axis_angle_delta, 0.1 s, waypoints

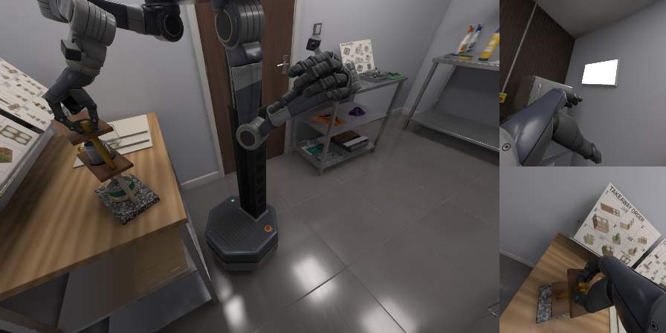R 484 44 1180, 0 1 -100, 90 -44 0, 17, tips 16 31 124, 24 61 125, 6 65 125, -10 43 56, -22 41 51. L 239 480 1280, 92 -28 -26, -38 -63 -67, 96, tips 15 12 123, 21 -106 124, 4 -106 125, -13 -107 122, -28 -104 102. Base. Camera 497 667 1385, -53 -58 -62, -71 70 -5

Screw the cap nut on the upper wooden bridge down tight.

right position: 0.0 -0.3 -0.1; rotation: -0.03 0.02 -1.00 23.0; gripper: 0.2; thumb: 0.0 1.4 -0.4; index: -0.1 -0.6 -0.2; middle: 0.0 -0.8 -0.2; ring: 0.0 0.0 0.0; little: 0.1 -0.1 0.1
left position: 0.0 -0.1 0.0; rotation: -0.28 0.48 -0.83 0.8
base: 0.0 0.0 0.0
